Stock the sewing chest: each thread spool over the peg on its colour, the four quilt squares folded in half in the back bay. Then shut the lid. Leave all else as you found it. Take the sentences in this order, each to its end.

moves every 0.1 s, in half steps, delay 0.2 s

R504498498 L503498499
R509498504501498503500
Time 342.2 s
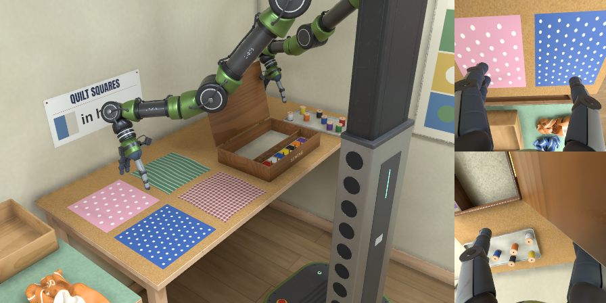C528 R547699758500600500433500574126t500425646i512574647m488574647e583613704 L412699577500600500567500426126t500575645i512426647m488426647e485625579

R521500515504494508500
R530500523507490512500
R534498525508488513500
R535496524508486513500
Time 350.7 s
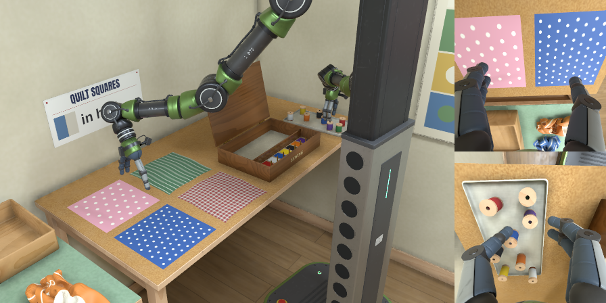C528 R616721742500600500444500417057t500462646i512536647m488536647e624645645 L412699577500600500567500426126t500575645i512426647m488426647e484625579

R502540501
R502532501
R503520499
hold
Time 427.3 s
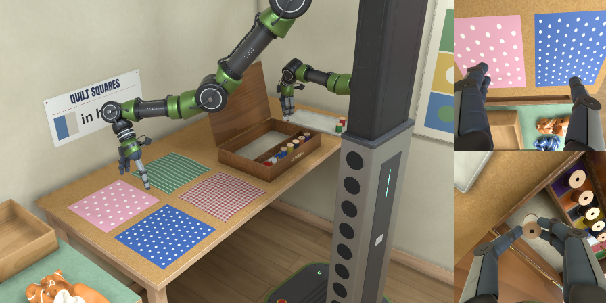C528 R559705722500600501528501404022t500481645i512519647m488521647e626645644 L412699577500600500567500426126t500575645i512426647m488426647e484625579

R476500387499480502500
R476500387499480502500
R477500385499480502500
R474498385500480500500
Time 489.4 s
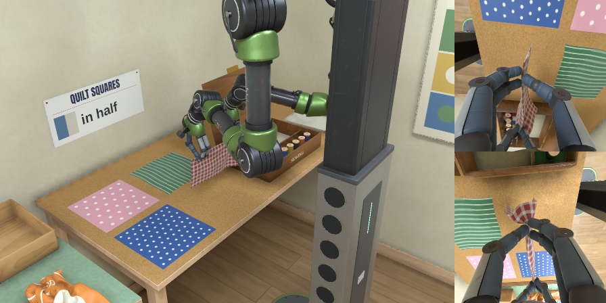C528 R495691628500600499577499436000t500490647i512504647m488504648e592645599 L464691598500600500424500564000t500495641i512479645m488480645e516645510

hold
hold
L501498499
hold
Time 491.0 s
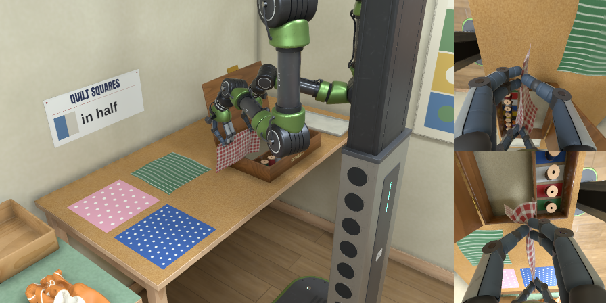C528 R520691657500600500577500436000t500490647i512504647m488504648e615645625 L489691627500600500424500565000t500495641i512479645m488480645e538645537

B499438499
B499441500
B500447499
B500453499
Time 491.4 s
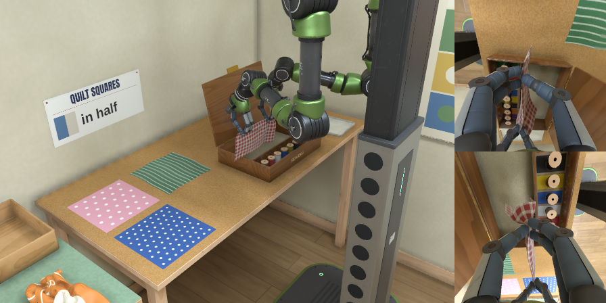C528 R538691679500600500576500435000t500490647i512504647m488504648e633645646 L507691649500600500424500565000t500495641i512479645m488480645e556645558

B500460499
B500468500
B500477500
B499487500
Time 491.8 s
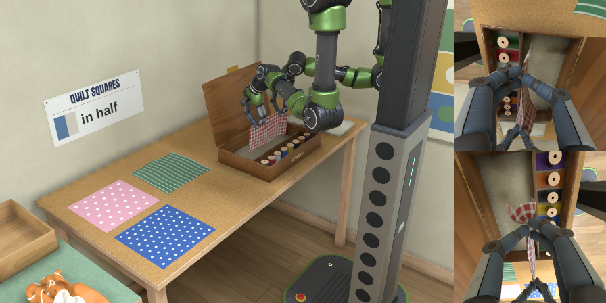C528 R551691694500600500576500435000t500490647i512504647m488504648e647645662 L520691664500600500424500565000t500495641i512479645m488480645e570645574

hold
hold
hold
hold
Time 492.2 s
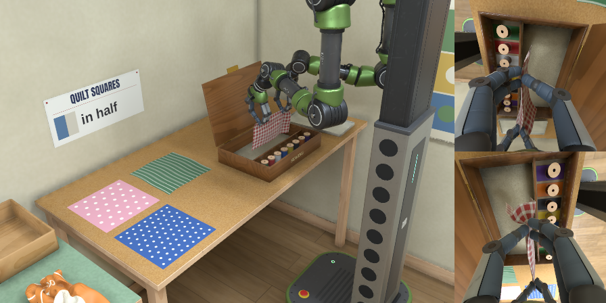C528 R554691697500600500576500435000t500490647i512504647m488504648e651645667 L524691668500600500424500565000t500495641i512479645m488480645e575645579

hold
hold
hold
hold
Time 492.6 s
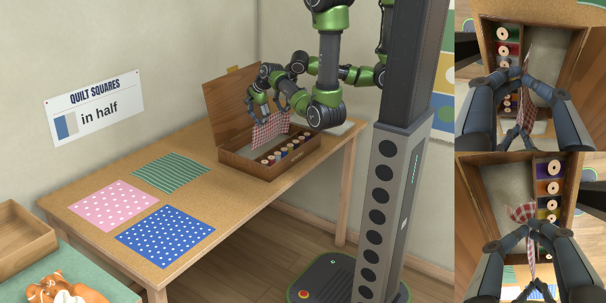C528 R553691697500600500576500435000t500490647i512504647m488504648e651645667 L523691667500600500424500565000t500495641i512479645m488480645e574645579

hold
hold
hold
hold
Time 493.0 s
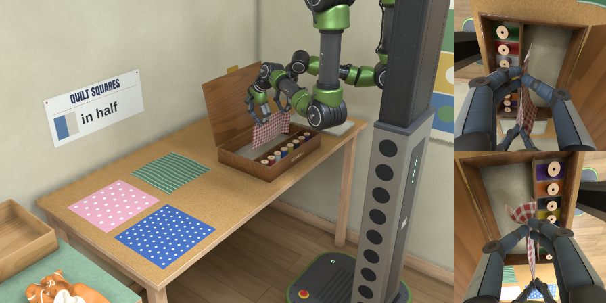C528 R554691697500600500576500435000t500490647i512504647m488504648e651645667 L523691667500600500424500565000t500495641i512479645m488480645e574645579

hold
R496500507501500501500 L496500507501500501500
R487500515504500504500 L487500515504500504500
R475502528506500508500 L476504527506500508500
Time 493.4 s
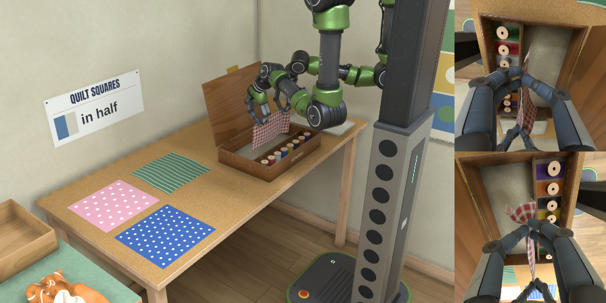C528 R554691697500600500576500435000t500490647i512504647m488504648e651645667 L523691667500600500424500565000t500495641i512479645m488480645e574645579

R465506536508500509500 L465508536508500509500
R463512542509500511500 L461514540509500511500
R463514542511500512500 L460516542509500511500
R464518540511500512500 L464520540511500512500
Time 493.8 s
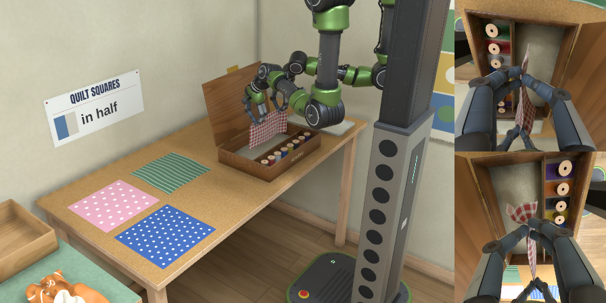C528 R549692702496600503576505435000t500490647i512504647m488504648e649645667 L519692672496600503424495565000t500495641i512479645m488480645e573645581

R465518539511500512500 L467522537511500512500
R467522535509500511500 L467524535511498512500
R468526533509500511500 L468528533509500511500
R469532532508500509500 L468532530509500511500
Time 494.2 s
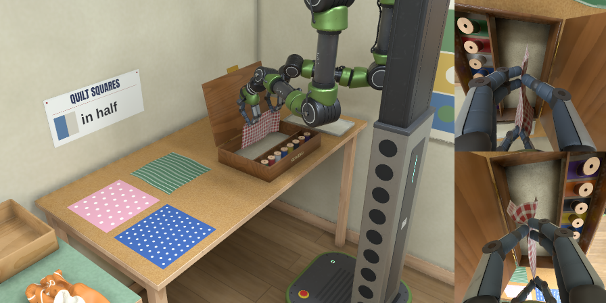C528 R543695709490599509576513436000t500490647i512504647m488504648e645645668 L513695679490599509424487564000t500495641i512479645m488480645e571645585

R469538529508500509500 L468538530508500509500
R472546526508500509500 L469544526508500509500
R473548521508500509500 L470546524508500509500
R477544517508500509500 L476542518506500508500
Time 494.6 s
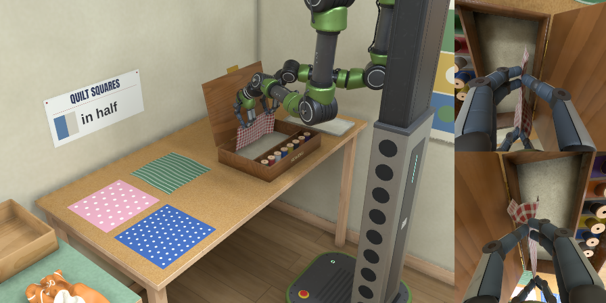C528 R538700714485598513575520437000t500490647i512504647m488504648e642645669 L507701684485598513425480563000t500495641i512479645m488480645e569645589

R484536512 L484536512505500507500
R492524506 L491522508504500504500
hold
R500504500501500501500
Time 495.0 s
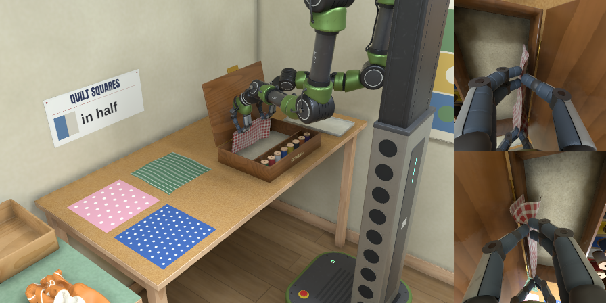C528 R534707717481597516574525437000t500490647i512504647m488504648e639645670 L503708687481597516426475563000t500495641i512479645m488480645e568645592

hold
hold
hold
hold
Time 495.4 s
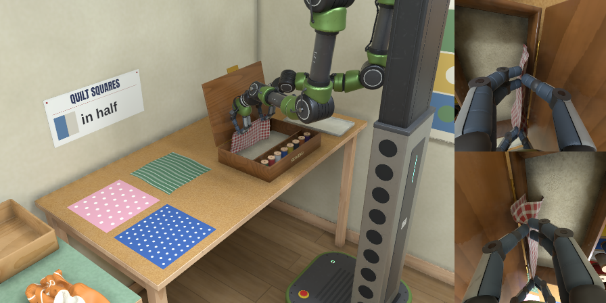C528 R533708717480597517574526437000t500490647i512504647m488504648e639645670 L502708688480597517426474562000t500495641i512479645m488480645e567645592

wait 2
R504500496 L505500494
R508502494 L508504491
R513506488 L515508486
R519510485 L519510485
R522514482 L522514482
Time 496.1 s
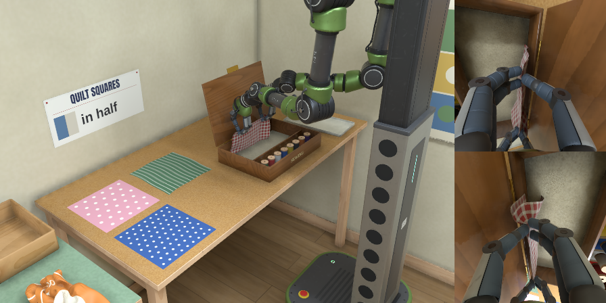C528 R534709717480597517574526437000t500490647i512504647m488504648e639645670 L503709687480597517426474562000t500495641i512479645m488480645e568645592

R523516480 L523516480
R523516480 L523518480
R522518482499500499500 L522518482499500499500
R522520482 L520520483
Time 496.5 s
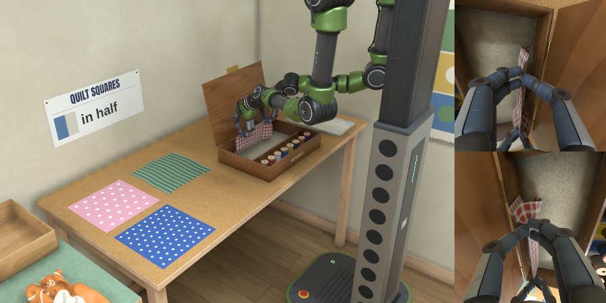C528 R537711714480597517574526438000t500490647i512504647m488504648e642645669 L506711684480597517426474562000t500495641i512479645m488480645e569645589

R520522483 L520522483
R519522485499500499500 L520522483499500499500
R519522485 L519522485499500499500
R519522485498500496500 L519522485497500497500
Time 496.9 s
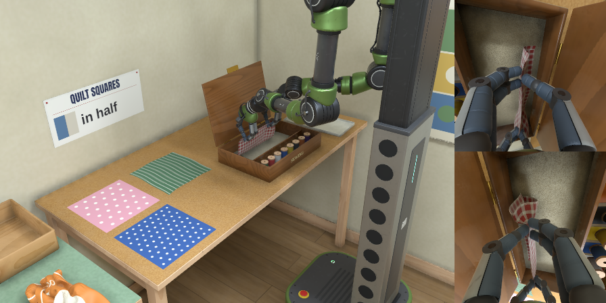C528 R540714711481597516574525437000t500490647i512504647m488504648e645645668 L509715682481597516426475563000t500495641i512479645m488480645e570645587

R519522485497500495500 L517522483496500496500
R519524485497500495500 L516524485497500495500
R516524485496500496500 L515524486495500493500
R513520488496500496500 L513522488
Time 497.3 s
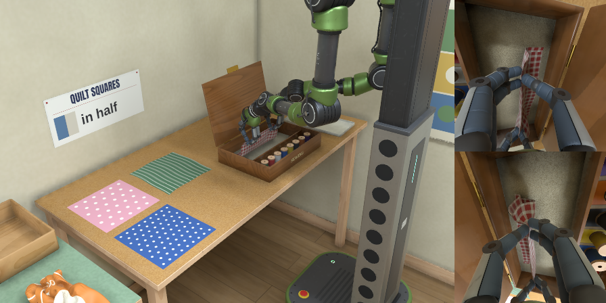C528 R543718709483597515574523437000t500490647i512504647m488504648e646645668 L512718679483597515426477563000t500495641i512479645m488480645e571645585

R511516491 L511516491
L508510494499500499500
R505504497499500499500
hold
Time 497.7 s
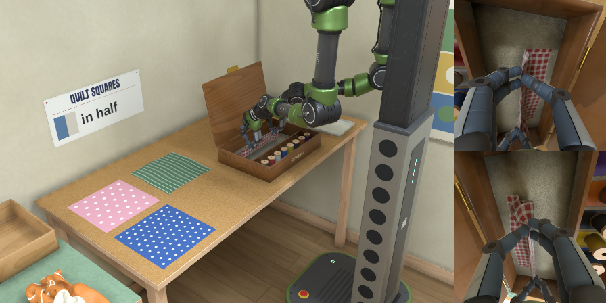C528 R545722707485598513575520437000t500490647i512504647m488504648e647645668 L514722678485598513425480563000t500495641i512479645m488480645e571645585

hold
hold
hold
R503502497 L503502497499500499500
R505506494499500499500 L505506494497500497500
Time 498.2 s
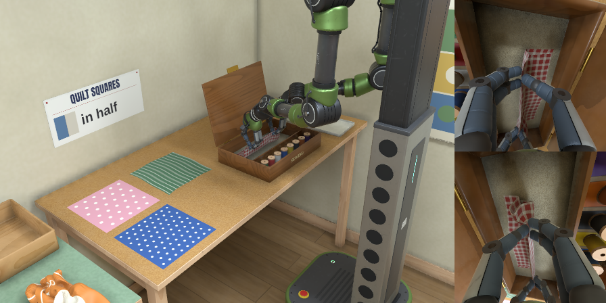C528 R545722707485598512575519436000t500490647i512504647m488504648e647645667 L514722678485598513425481563000t500495641i512479645m488480645e571645585

R509514492498500496500 L509514490496500496500
R512518489497500495500 L513518488496500496500
R513520488495500493500 L513522488495500493500
R515522486495500493500 L515522486495500493500
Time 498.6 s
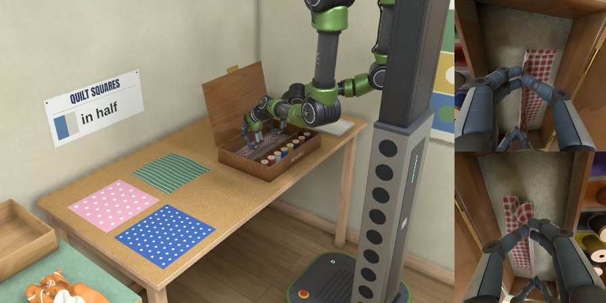C528 R546723706487598511575518436000t500490647i512504647m488504648e647645668 L515724677487599511425483564000t500495641i512479645m488480645e571645585

R516522488494500492500 L513524488495500493500
R516522488493500493500 L513524488494500492500
R515522489491500492500 L515524489494500492500
R513522488492500491500 L515522489494500492500
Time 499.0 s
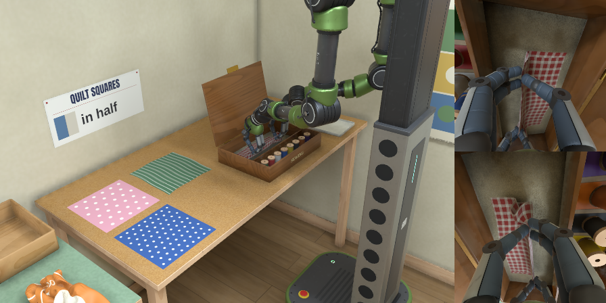C528 R548727704491599509576513436000t500490647i512504647m488504648e646645668 L517728675491599508424487564000t500495641i512479645m488480645e571645585

R511520491494500492500 L512520489493500493500
R509516492 L509516492494500495500
R507510495497500497500
hold
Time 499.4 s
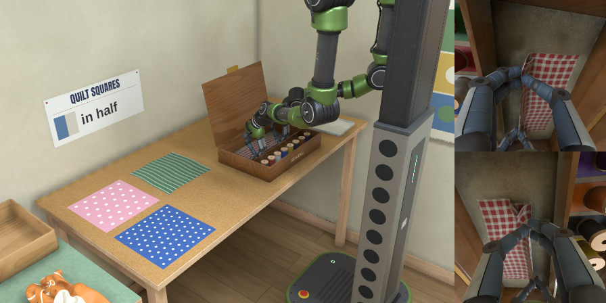C528 R550731703495600505576507436000t500490647i512504647m488504648e645645668 L520731673495600505424493564000t500495641i512479645m488480645e571645586

hold
L501500499
hold
hold
hold
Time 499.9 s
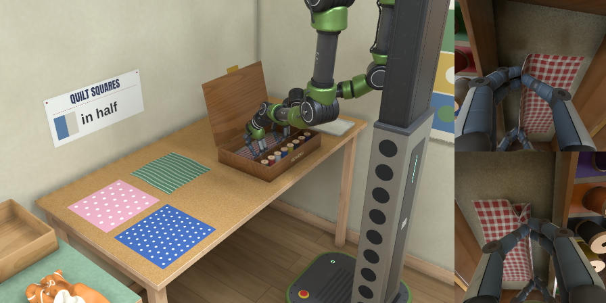C528 R551732702496600503576505435000t500490647i512504647m488504648e644645668 L520732673496600503424495564000t500495641i512479645m488480645e570645587

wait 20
R501500499499500499500 L504502496
R501502499497500495500 L508504491499500499500
R501502499495500493500 L512508489
R503502497495500493500 L513510488497500497500m500520493
R503502497496500496500 Lt500479485i500519493
